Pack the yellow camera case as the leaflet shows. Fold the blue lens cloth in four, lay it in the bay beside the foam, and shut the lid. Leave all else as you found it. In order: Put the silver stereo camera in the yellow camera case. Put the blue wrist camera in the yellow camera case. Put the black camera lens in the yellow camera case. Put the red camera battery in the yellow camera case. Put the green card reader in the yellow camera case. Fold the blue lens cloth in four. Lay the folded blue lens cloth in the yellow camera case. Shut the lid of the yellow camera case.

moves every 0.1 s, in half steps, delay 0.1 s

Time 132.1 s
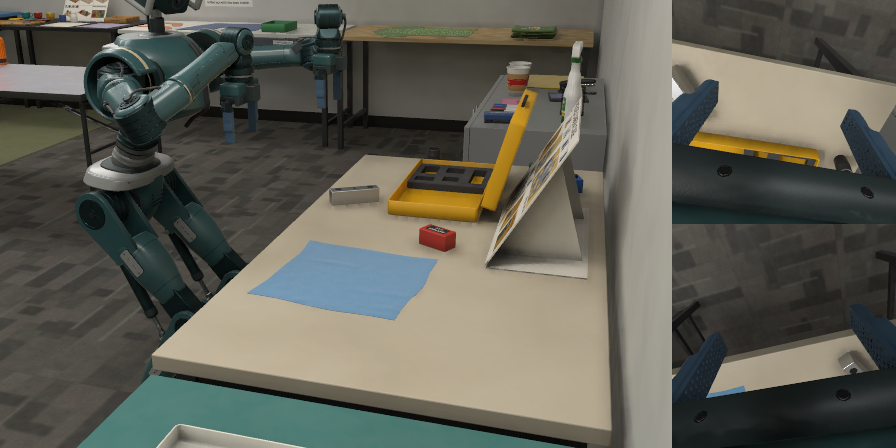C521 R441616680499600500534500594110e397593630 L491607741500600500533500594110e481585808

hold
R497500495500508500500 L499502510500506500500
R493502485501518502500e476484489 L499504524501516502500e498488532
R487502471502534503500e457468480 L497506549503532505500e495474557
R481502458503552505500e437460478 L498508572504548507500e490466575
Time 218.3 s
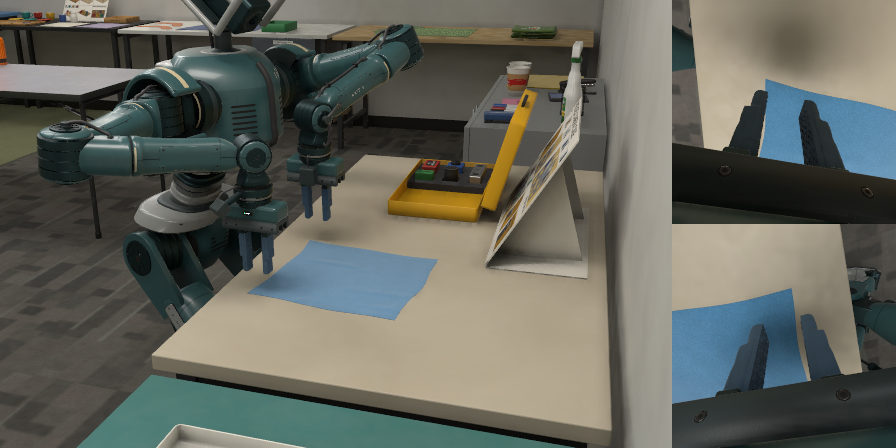C521 R460650564500600500408501540030e389588542 L485645622502600504592500460030e532564672

L488518495
hold
L502500499498500501500
hold
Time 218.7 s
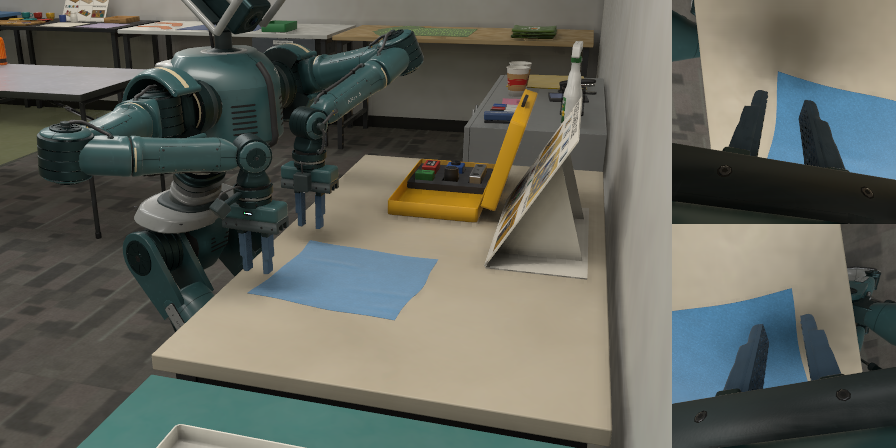C521 R460650564500600500408501540030e389588542 L483648621500600500592500460030e532566671

hold
R500512500501500502500 L500512500
R501526502 L503526501
R501538502 L503538501502502499500
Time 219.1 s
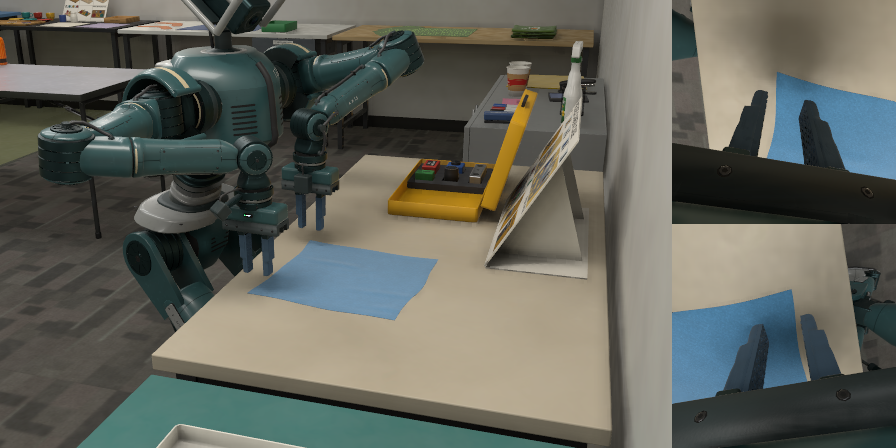C521 R460652564500600500408500540030e390588541 L483650621500600500592500460030e532567671

R501544502 L503542501e496518487
R501538502 L503538501
R500526500 L500526500
R500514500 L500514500
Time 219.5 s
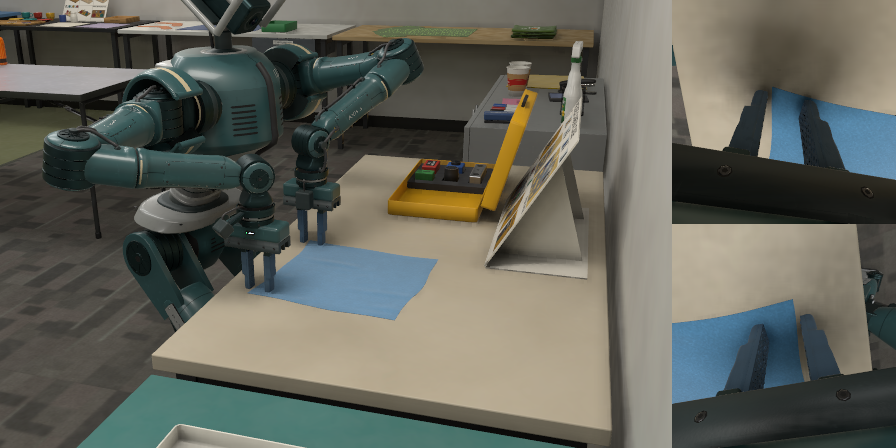C521 R461659565500600500408500540030e391590541 L484658621500600500592500460030e532571669

hold
hold
R498510501 L500508500
R499506498504502503493 L500504500502500504493
R502504499 L502504499
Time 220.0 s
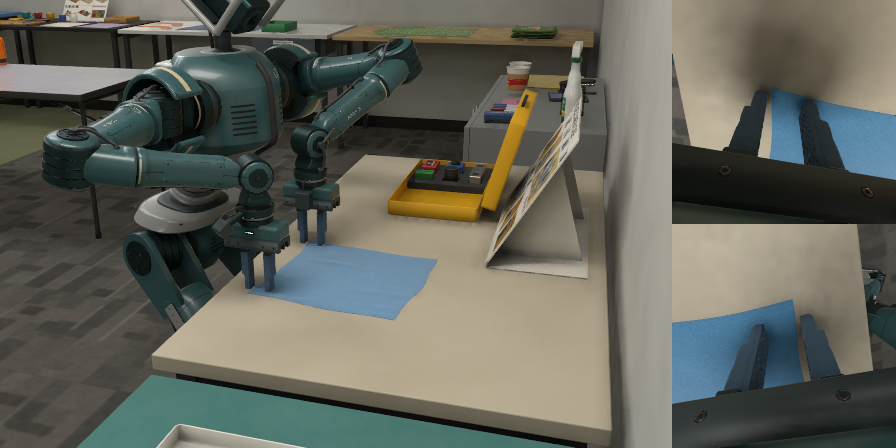C521 R461659565501600499408501540030e391590541 L484658621501600500591499460030e532571668

R505504497501500502485 L505504497501500502485
R505504497 L505504497
R505504497501500502493 L505504497501500502492
R507504496 L507504496500500500493
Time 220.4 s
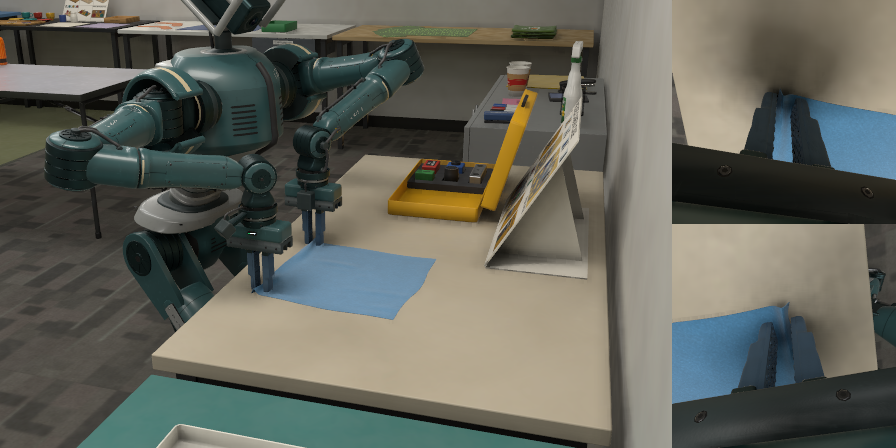C521 R462659564500600500408500540010e392590541 L485658620500600500591500460011e532572669

R505504497501500502495 L508504498500500500495
R505504497 L508504498
R507504496 L508504498
L508504498
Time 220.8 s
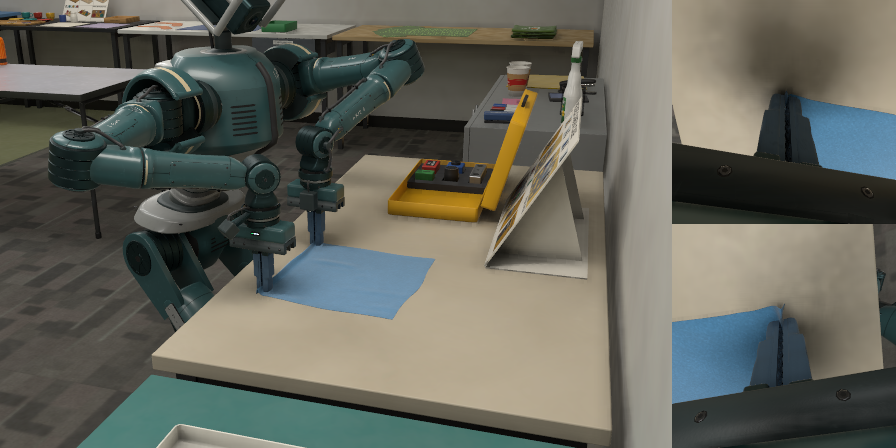C521 R463659564499600500408500540002e394590541 L486658620500600500591500460002e533572669

hold
hold
R502504499
hold
hold
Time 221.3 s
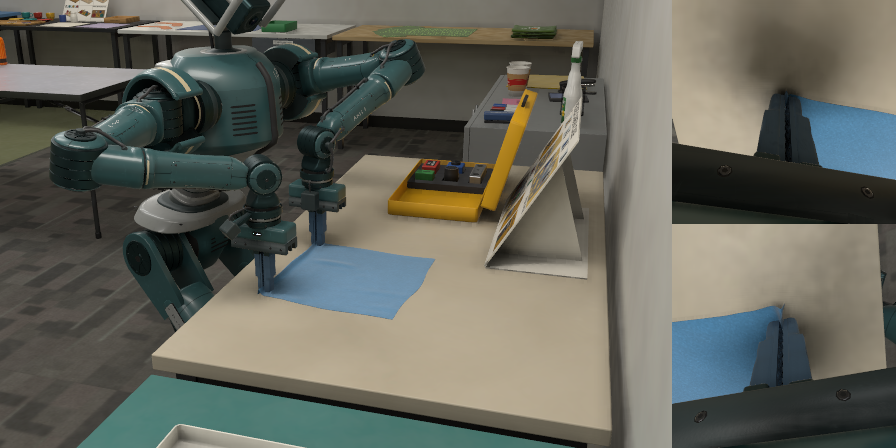C521 R464659563499600500408500540002e394590540 L487658620500600500591500460002e533572670

hold
R507492496 L509490496
R514476493 L518476491
R525452488 L529454486
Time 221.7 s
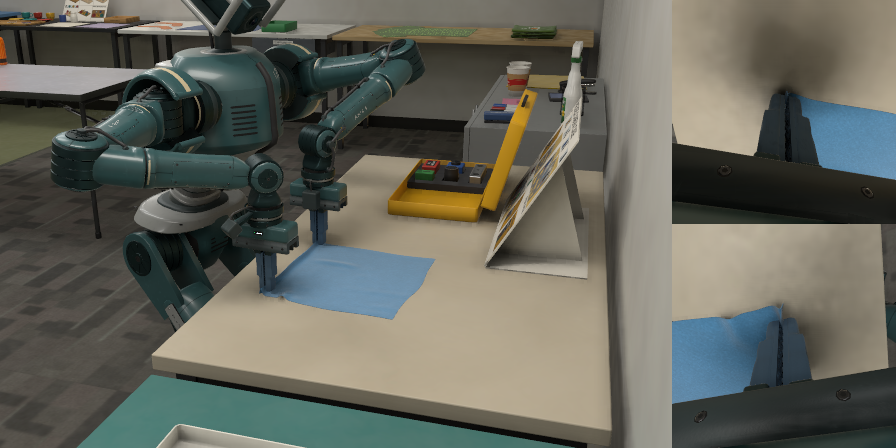C521 R465658563499600500408499540002e395590540 L488657619500600500591500460002e533572670

R534438483 L536438482
R542432481e534474497 L541432480e504470522
R547434479 L546436475e501468520
R553438476 L552440474
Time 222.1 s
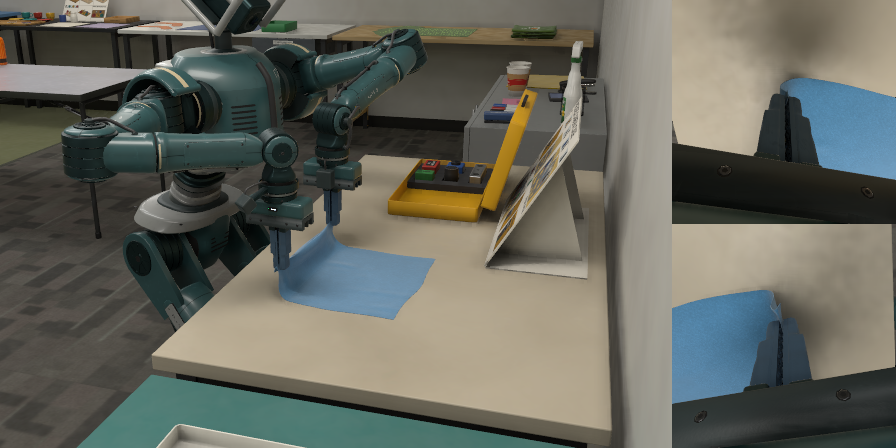C521 R473645559499600500408499540002e400587540 L496643615500600500591500460002e535567675

R556446474 L557446472
R562456472 L565458468
R569468468 L568470466
R573490466 L573492466
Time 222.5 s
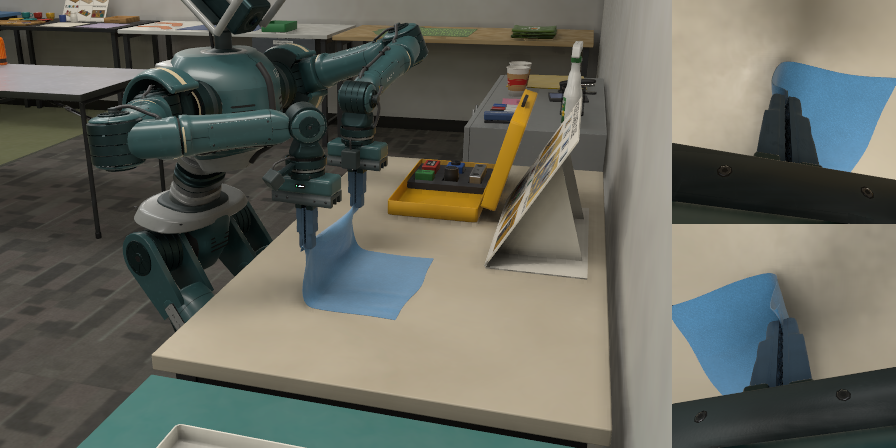C521 R486634553499600501408499540002e411582539 L509633608500600500591500460002e535564677

R573512466 L574512465e499518485
R571530467 L571532467
R565542468 L565542468
R559556471 L557554472
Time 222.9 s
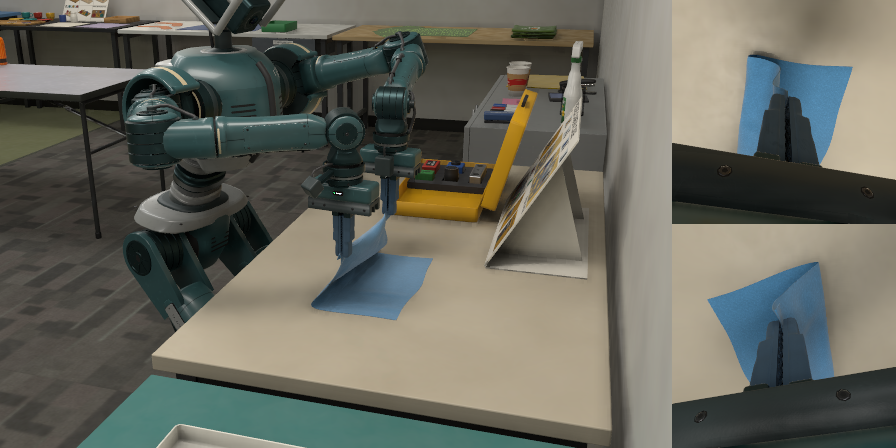C521 R501637546499600501408498540002e426582541 L524636601500600501591501460002e535568675

R554562473 L555562475
R547566477 L547566477
R541566480 L539564480e490542476
R530554485e531518514 L530552485e489530478
